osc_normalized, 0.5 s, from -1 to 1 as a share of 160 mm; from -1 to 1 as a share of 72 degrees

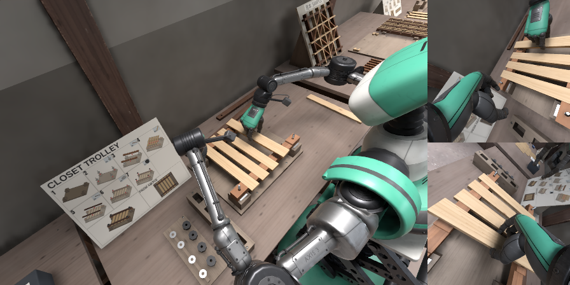R 499 68 115, -1 -13 -99, 0 99 -13, 22, tips 16 21 124, 16 72 125, 6 45 63, -10 43 56, -22 41 51. L 507 347 217, 0 0 -100, -82 57 -1, 30, tips 15 -16 124, 15 -78 125, 6 -44 74, -10 -40 66, -21 -39 60. Base. Camera 127 580 758, 54 -41 -73, -69 -72 -10

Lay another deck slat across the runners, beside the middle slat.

[0.000, 0.006, -0.045, 0.004, -0.015, -0.014, 0.86, 0.010, 0.000, 0.000, 0.000, 0.000, 0.000, 0.000, 0.000, 0.000, 0.000, 0.000, 0.000, 0.000, 0.000, 0.000, 0.000, 0.000, 0.000, 0.000, 0.000, 0.000, 0.37, 0.000, 0.000, 0.000, 0.000, 0.000, 0.000, 0.000, 0.000, 0.000, 0.000, 0.000, 0.000, 0.000, 0.000, 0.000, 0.000, 0.000, 0.000]
